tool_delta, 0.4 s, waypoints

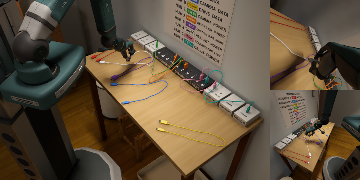R -58 819 1120, 28 96 2, 38 -13 92, 2, tips 18 36 106, 19 59 108, 7 46 62. Base. Camera 897, -3 68 73, 100 5 0

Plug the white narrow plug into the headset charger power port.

R460520506507481476498t501515492i502485492m500500500 B500500500
